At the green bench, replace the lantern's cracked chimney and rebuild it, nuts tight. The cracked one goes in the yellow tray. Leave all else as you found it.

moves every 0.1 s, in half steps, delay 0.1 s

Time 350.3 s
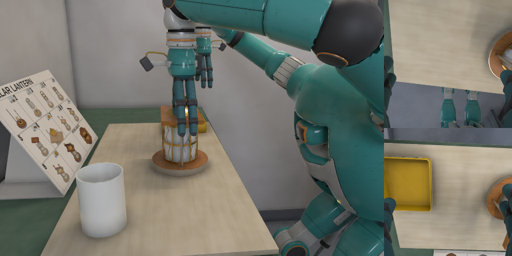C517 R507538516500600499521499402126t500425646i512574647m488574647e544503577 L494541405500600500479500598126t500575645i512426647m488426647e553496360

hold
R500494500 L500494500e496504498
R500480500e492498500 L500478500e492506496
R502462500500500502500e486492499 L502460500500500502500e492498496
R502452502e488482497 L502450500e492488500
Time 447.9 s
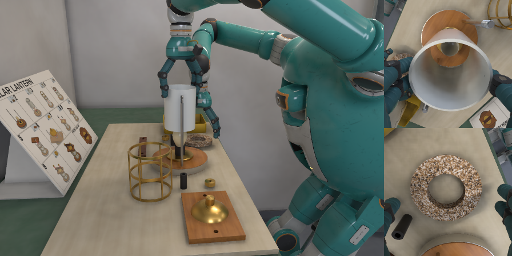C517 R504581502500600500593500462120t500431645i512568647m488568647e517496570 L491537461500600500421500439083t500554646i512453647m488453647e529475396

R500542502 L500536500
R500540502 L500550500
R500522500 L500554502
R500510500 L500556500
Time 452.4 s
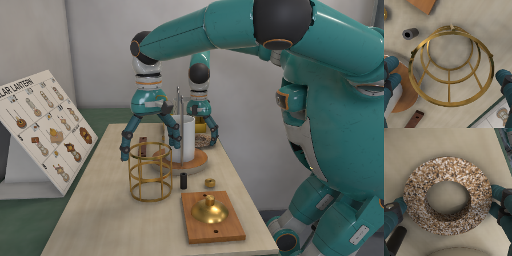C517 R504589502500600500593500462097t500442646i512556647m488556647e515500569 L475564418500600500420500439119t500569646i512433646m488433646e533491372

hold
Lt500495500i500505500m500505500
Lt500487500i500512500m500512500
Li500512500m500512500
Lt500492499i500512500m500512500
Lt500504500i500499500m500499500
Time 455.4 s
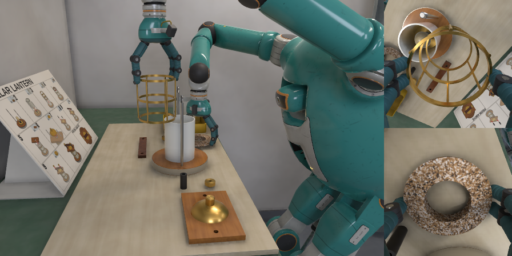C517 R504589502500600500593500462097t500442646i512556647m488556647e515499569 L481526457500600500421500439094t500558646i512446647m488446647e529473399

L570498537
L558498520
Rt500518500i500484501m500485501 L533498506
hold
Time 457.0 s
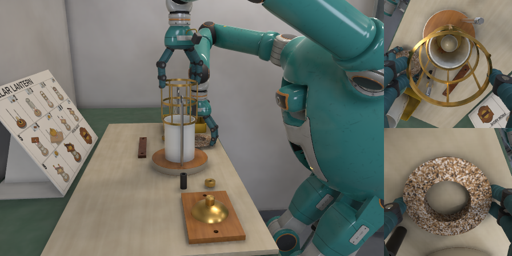C517 R504589502500600500593500462097t500442646i512556647m488555647e515499569 L491530461500600500421500439094t500558646i512446647m488446647e530472397

L500516500
L500534500
L500548500
L502552500
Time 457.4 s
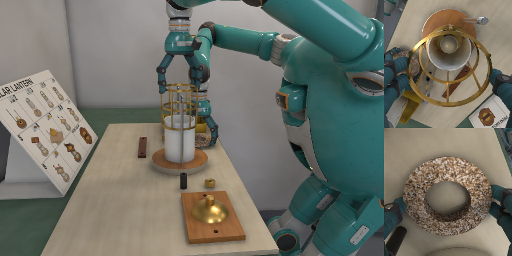C517 R504589502500600500593500462097t500442646i512556647m488555647e515499569 L491537461500600500421500439094t500558646i512446647m488446647e529475396

L502554500
L500554500
L500554500
L500554500
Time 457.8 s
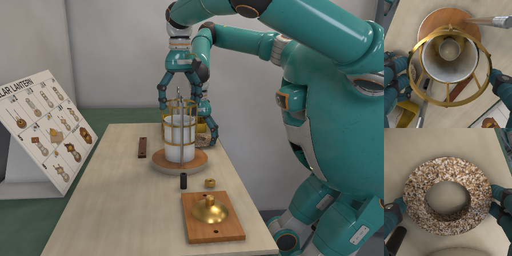C517 R504589502500600500593500462097t500442646i512556647m488555647e515499569 L491550461500600500420500439094t500558646i512446647m488446647e527480396

L500548500
L500542498
L500530500
L500520500
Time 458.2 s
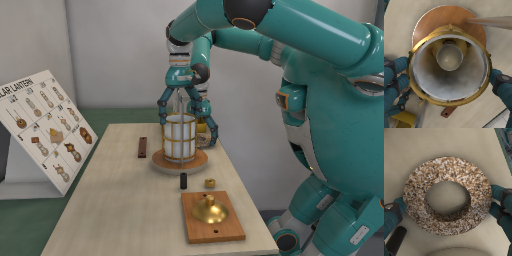C517 R504589502500600500593500462097t500442646i512556647m488555647e515499569 L491559461500600500420500439094t500558646i512446647m488446647e525484395

L500508500
Le502494502
hold
hold
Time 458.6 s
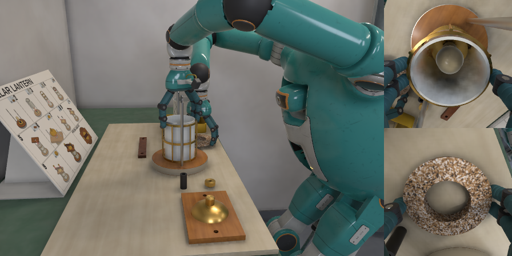C517 R504589502500600500593500462097t500442646i512556647m488555647e515499569 L491559461500600500420500439095t500558646i512446647m488446647e525484396

R500488500 Lt500486500i500511500m500511500
R500470500 L500500500t500495500i500504500m500504500
R500442500 Lt500501500i500499500m500499500
R498420500 L500496500t500502500i500498500m500498500
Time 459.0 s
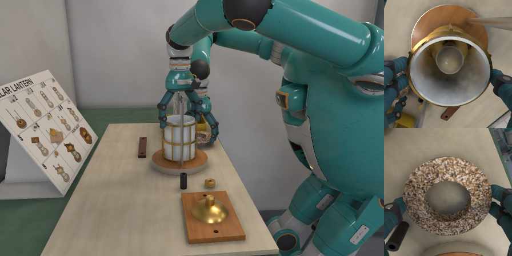C517 R504582502500600500593500462097t500442646i512556647m488555647e517496570 L491559461500600500420500439097t500559646i512445647m488445647e525484396

R498404500 L500484500t500503500i500497500m500497500
R500400500 L500472498t500504500i500496500m500496500
R500398500 L507460481500504500500t500510500i500488500m500488500
R498400500e522454503 L514460457500510500500t500511500i500485500m500485500
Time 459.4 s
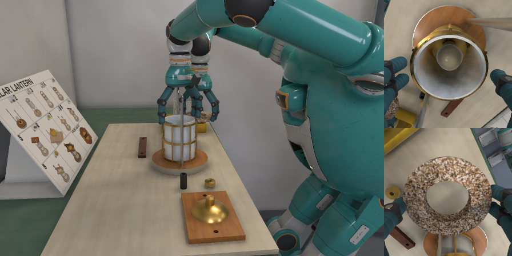C517 R504558502500600500593500462097t500442646i512556647m488555647e521487573 L492552458500600500419500441114t500568646i512436647m488436647e527481394

R498400500 L519478432500514500500
R499400496 L525502416500518500500
R491400479 L526516409500520500500
R485408458 L528522405500522500500e543506419
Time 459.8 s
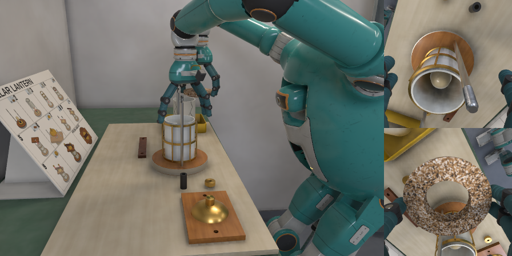C517 R503539500500600499593500462097t500442646i512556647m488555647e525478572 L496552443500600500413500451126t500573646i512428647m488428647e533481378

R477434428502500500500 L529528403498520500500e546508423
R470462407e464472407 L526532405498520500500e550514428
R465484395 L526540409500520498500
R464496390 L526548411500520498500
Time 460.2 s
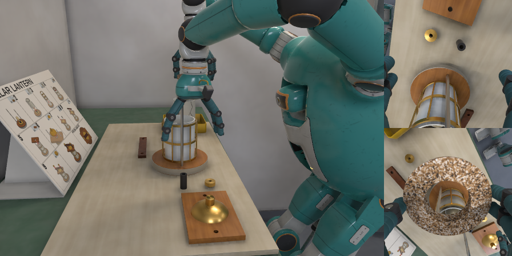C517 R496529479501600500593500462097t500442646i512556647m488555647e518473554 L503561420500600501406500467126t500573646i512428647m488428647e544484361

R465502395 L525550414498518500500
R468502401 L525548416498518500500
R477510427 L527548415500518500500
R484526454 L527548415500518500500
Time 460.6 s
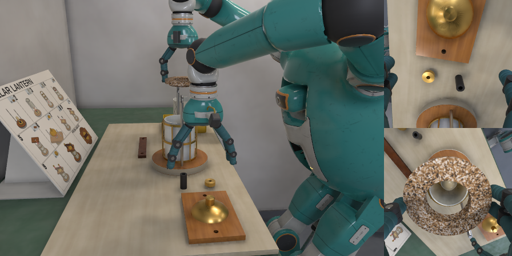C517 R491530460501600501593499462097t500442646i512556647m488555647e513474532 L508571401500600501402500480126t500573646i512428647m488428647e555490349

R493558479 L521538432500516500500e544512469
R499586496 L514530451500512500500e533504480
R500586502 L507516475
R500566502e491522505 L501504492
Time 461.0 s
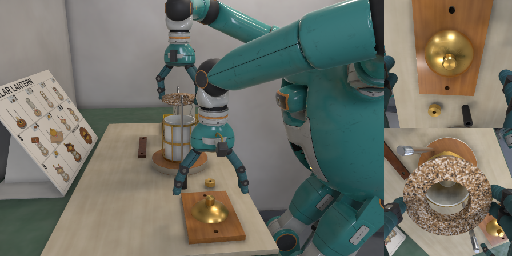C517 R490545459500600500593500462097t500442646i512556647m488555647e509481530 L510577392500600501401500487126t500573646i512428647m488428647e562492344

R502536500
L500500500
R500502500
hold
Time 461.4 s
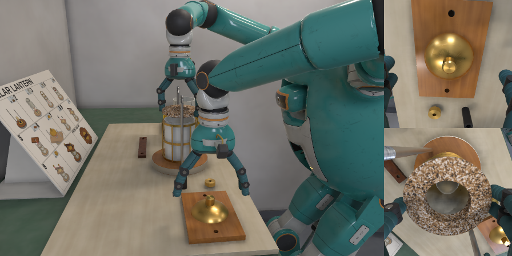C517 R490550459500600500593500462097t500442646i512556647m488555647e509483530 L510577392500600500401500487126t500573646i512428647m488428647e562492344

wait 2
R500514500 L500520500
R498528500 L500540498
R498530500 L500554498
R500518500 L498554500
